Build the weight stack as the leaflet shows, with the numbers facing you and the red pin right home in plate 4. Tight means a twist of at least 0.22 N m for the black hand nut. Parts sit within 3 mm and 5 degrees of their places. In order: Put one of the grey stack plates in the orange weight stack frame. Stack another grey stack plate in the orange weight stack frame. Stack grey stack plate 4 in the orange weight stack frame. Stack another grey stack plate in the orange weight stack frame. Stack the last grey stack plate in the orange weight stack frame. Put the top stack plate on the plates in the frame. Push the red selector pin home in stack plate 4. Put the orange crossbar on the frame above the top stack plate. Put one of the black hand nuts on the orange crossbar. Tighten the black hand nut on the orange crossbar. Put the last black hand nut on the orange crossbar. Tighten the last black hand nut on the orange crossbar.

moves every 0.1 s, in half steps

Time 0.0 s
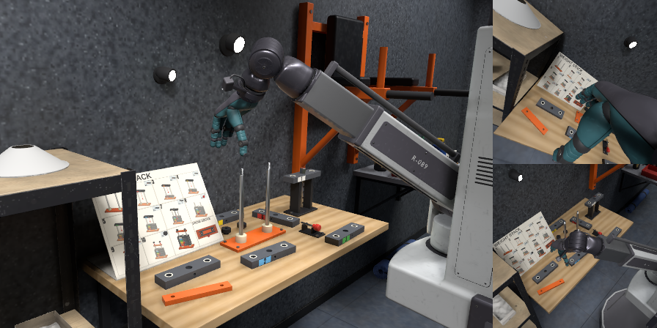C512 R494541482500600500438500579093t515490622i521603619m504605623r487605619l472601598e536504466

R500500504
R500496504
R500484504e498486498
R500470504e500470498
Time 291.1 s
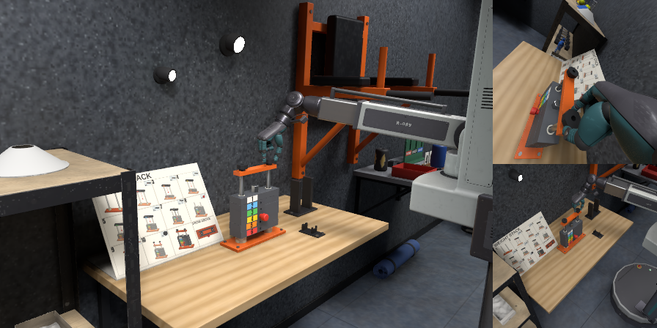C512 R526574608500600499408500460012t516524622i516569623m507533578r492529570l484530561e571527612

R502500502500532500500m500499496r500499496
R500500504500540500500m500499496r500499496l500500498
R500500506500540500500m500499496r500500496l501501498
R500500506500532500500
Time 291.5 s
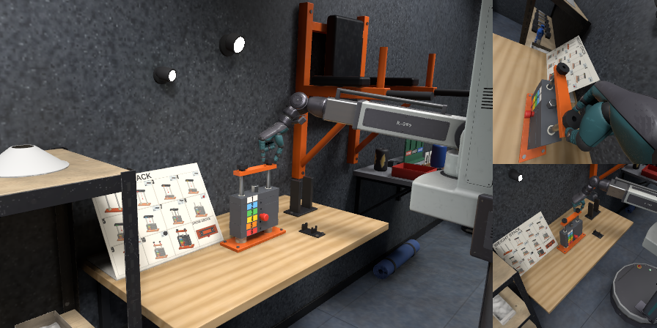C512 R526574608500600499401500486011t510524621i515569623m507532573r492528566l483531558e575527607

R500500504500522500500t509532487m500500497r500500497
R502500506500516498500
R502500506502514500500
R502500504502514500500t512532487r500501498
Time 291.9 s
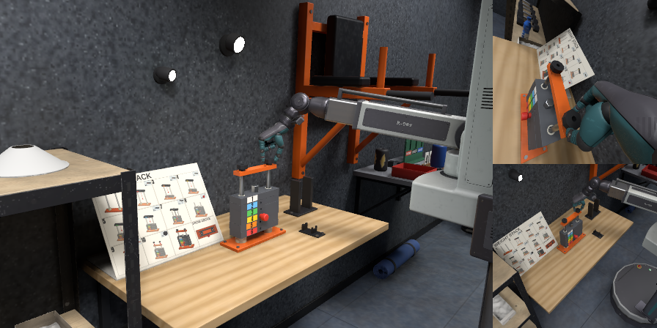C512 R525574608500600500400500497011t509525621i515569623m507532571r492528565l484531557e576527604

R502500502498496500500
hold
hold
hold
Rt512532487i506466489m500500499r499500498
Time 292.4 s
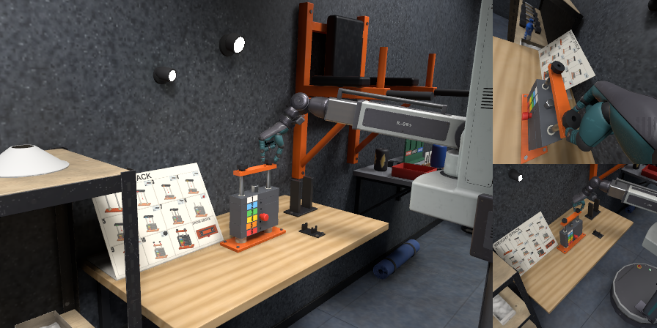C512 R525574608500600499400500494011t510524621i515569623m507532571r492529565l484531557e576527604

R500500502500508500500
R500500502500520498500
R502500502500522498500
R502500502500512500500t513533486
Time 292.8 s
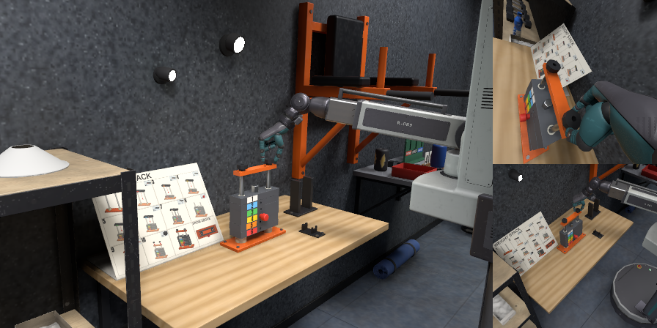C512 R525574608500600499400500505011t510524621i516569623m507532570r492529565l483531557e576527602

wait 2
R502498502t508517495i502482496r500500499l500500501
Rt500499500i500499500r501500500l501500500
R502496502i500501500r500500499l501500500
R502494502t500499500r499500500l501500500
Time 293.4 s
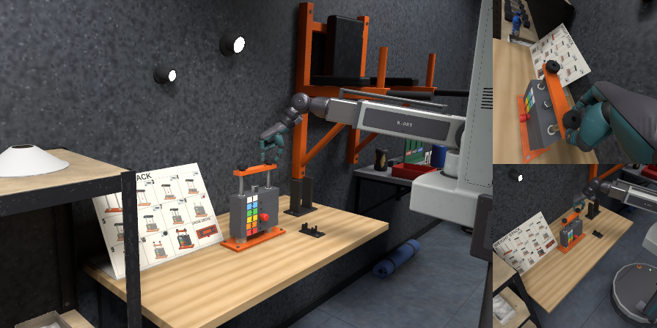C512 R526574608500600499400500505014t510523622i516571623m507532570r493529565l484531556e576527602

R500494504500502500500i500499500r499500500l499500500
R500490504t500499500i500500499l500500501
R504474502500502500500t501495500i500504500m500500501
R512456499500506500500t503493500i500508500m500500503r500500504l500499505
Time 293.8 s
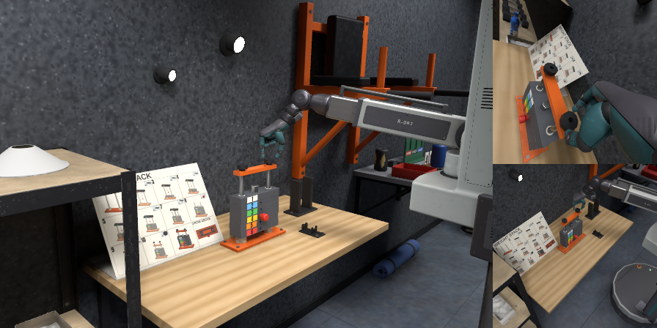C512 R526569608500600499400500507018t510520622i516573623m507532570r492529566l483531557e577524601

R534442492500516500500t504492500i500510500m500502511r500499506l500500509
R555432487500524500500t503492500i499510499m500502509r500502508l500500506
R565436482500526500500t502491500i499510499m499503509r500502506l500501504
R559444481500524500500t502490500i500510499m499503508r499502505l500502507
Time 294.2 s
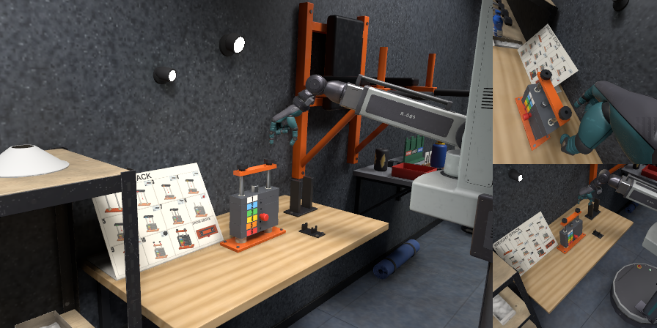C512 R538556604499600499403499524036t514510622i515586622m506534581r492530574l483531564e587514595

R541460488500518498500t501489500i500510498r499502504
R524478495500510498500t501489500i501510498l500501502
R510492499t500490500i500508498l500501502
R502498502498502500500m500500501l500500502
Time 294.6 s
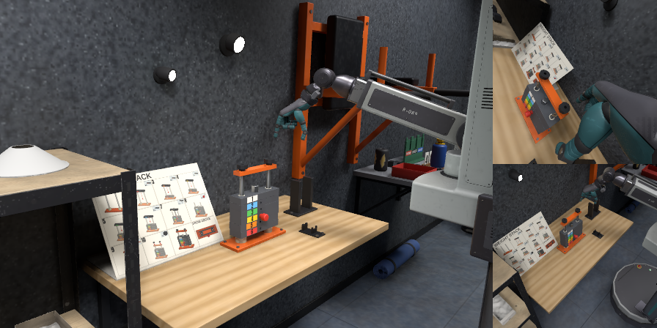C512 R542551603500600499405500530053t515498622i515597620m506536586r491532578l482532568e592509590

Rl500500502
R500500504500500500500
hold
hold
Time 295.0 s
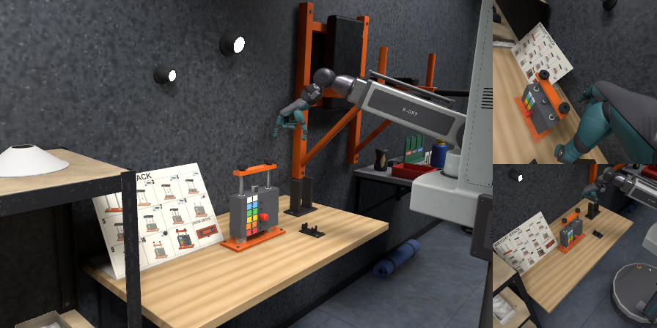C512 R542551603500600499405500531057t515495622i515599620m506536587r491532578l482532570e592509590

hold
hold
hold
hold
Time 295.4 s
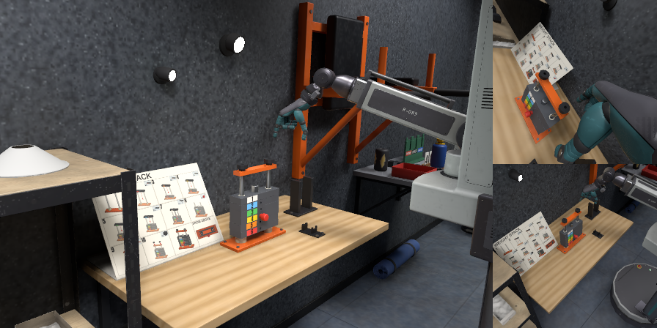C512 R542551603500600499405500531057t515495622i515599620m506536587r491532578l482532570e592509590

done
